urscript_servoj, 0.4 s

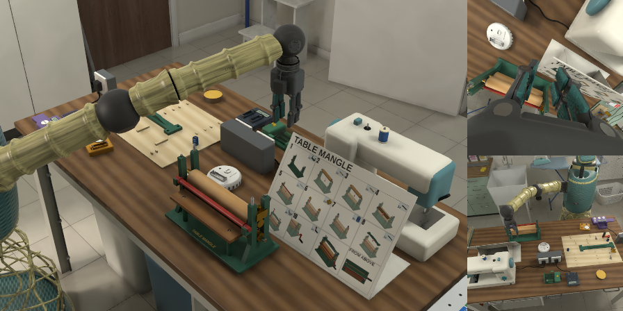R joints 120 17 45 22 -48 -104 144, 982 -385 330, 1 -1 -100, 58 -82 1, 35. Torso joints 446. Base. Camera 371 -1718 1204, 26 78 -57, 94 -33 -1
servoj([2.0899, 0.2983, 0.7854, 0.3915, -0.8386, -1.8102, 2.5082])
rq_move(176)
set_torso([0.446])
set_base([0.000, 0.000, 0.0000])

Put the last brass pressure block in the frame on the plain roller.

servoj([2.1838, 0.3586, 0.8007, 0.7101, -0.8316, -1.6977, 2.4036])
rq_move(142)
